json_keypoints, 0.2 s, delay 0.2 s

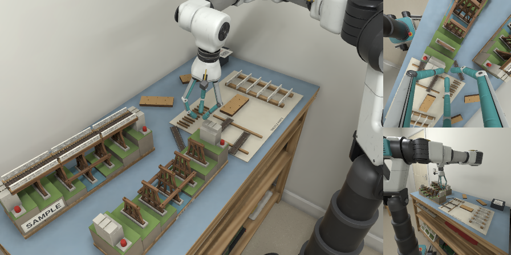R 400 -297 193, 8 -6 -100, 74 -67 9, 21, tips 0 -16 200, 15 9 199, -15 8 200. Base. Camera 500 481 817, -7 -75 -66, -100 9 0
{"arm": {"points": [391.1, -290.0, 312.2, 385.1, -283.4, 190.8, 415.2, -310.5, 194.6], "thumb": [0.0, -15.7, 199.6], "index": [15.0, 8.6, 199.4], "middle": [-14.9, 8.5, 199.9]}, "base": [0.0, 0.0, 0.000]}

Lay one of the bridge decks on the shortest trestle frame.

{"arm": {"points": [333.5, -391.2, 278.4, 323.0, -382.1, 157.4, 353.5, -409.5, 159.7], "thumb": [0.0, -15.5, 199.5], "index": [15.1, 8.7, 199.4], "middle": [-15.0, 8.4, 199.9]}, "base": [-0.1, 0.1, 0.000]}
